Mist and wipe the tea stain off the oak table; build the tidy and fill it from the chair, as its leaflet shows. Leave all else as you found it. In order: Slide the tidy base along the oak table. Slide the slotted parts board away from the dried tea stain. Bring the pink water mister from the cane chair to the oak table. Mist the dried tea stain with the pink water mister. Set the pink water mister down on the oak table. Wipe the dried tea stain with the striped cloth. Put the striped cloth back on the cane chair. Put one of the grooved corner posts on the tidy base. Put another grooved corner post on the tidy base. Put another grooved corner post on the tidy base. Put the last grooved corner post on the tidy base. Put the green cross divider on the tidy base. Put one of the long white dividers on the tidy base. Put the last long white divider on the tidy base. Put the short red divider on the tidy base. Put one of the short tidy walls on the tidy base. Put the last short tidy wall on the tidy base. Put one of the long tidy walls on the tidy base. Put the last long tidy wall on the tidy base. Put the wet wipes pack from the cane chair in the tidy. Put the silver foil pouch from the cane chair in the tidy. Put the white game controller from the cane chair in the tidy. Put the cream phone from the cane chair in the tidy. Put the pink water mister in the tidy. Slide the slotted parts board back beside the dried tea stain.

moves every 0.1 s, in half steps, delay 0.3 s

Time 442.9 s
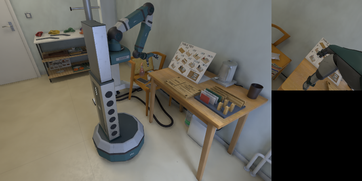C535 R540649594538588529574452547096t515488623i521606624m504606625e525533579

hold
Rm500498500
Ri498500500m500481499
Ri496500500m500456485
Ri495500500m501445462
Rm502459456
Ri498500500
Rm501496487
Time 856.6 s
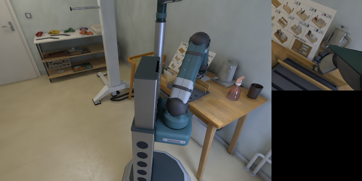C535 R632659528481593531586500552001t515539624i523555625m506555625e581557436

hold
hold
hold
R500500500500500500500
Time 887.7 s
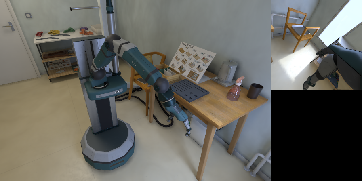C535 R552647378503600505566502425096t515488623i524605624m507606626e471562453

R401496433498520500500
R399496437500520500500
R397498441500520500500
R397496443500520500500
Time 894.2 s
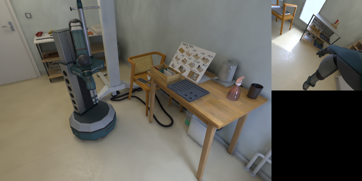C535 R437643442507600502529500404096t515488623i524605624m507606626e391554542

R502500502 B517501565
B517501568
B518501571
B519501575
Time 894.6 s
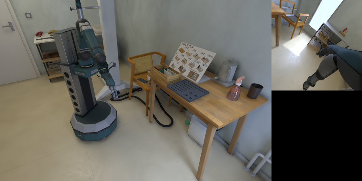C535 R466643453506600503544500410096t515488623i524605624m507606626e404554544

B520501579
B520501582
B521502584
B522502586
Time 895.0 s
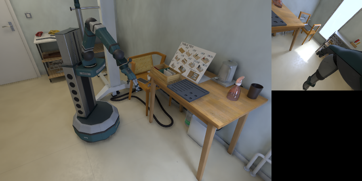C535 R498643473506600504561500421096t515488623i524605624m507606626e420554550

B522502587
B522502589
B523502590
B524502591
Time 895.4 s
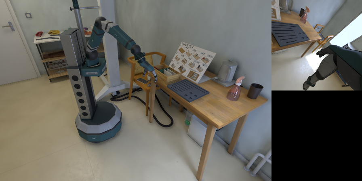C535 R530643505504600506578500438096t515488623i524605624m507606626e436554561

R502500502 B524502591
B523502592
B523502592
B523502592
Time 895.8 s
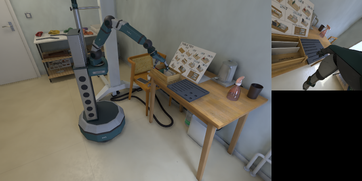C535 R558643553502600507593500463096t515488623i524605624m507606626e453554582

B523502591
B523502590
B523502588
B523502587
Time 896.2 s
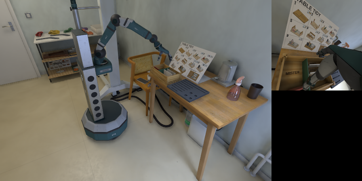C535 R570643601501600507599500488096t515488623i524605624m507606626e461554602

B522502585
B521502583
B520502580
B520502577
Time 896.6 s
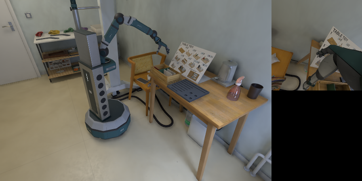C535 R570643650499600507599500514096t515488623i524605624m507606626e464554623

B520502574
R500500500 B519502571
B518502569
B516502565
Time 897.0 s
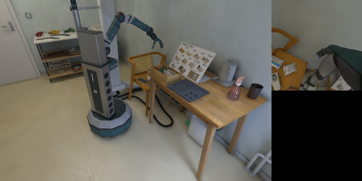C535 R560643688498600507594500534096t515488623i524605624m507606626e463554637

B516502561
B515502556
R500500500 B514502552
B512501548
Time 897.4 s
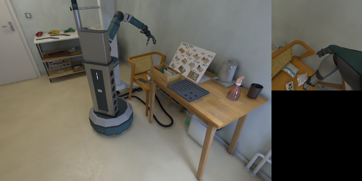C535 R541643727496600506584500554096t515488623i524605624m507606626e457554657

B511501544
B510501540
R500500500 B509501536
B508501531
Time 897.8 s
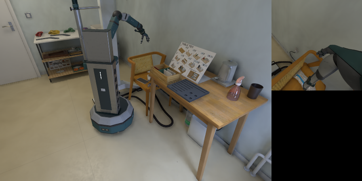C535 R524643749495600505575500566096t515488623i524605624m507606626e452554667

B506501527
R500500500 B505501521
B504501516
R502500498 B503501511
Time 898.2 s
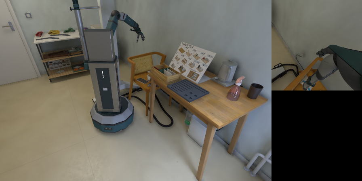C535 R511643763495600505568500573096t515488623i524605624m507606626e447554674

B501501507
hold
hold
hold
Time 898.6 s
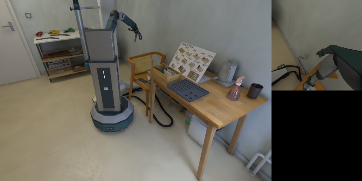C535 R505643768495600504565500576096t515488623i524605624m507606626e446554676

hold
hold
R534526484500506500500 B500500500
R568552467500514500500
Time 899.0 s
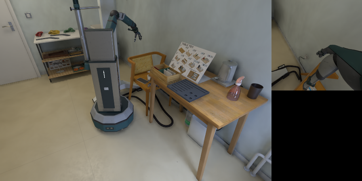C535 R505643768495600504565500576096t515488623i524605624m507606626e445554676

R586564457500516500500
R586562457500516500500
R585562455500516500500
R585566455500516500500
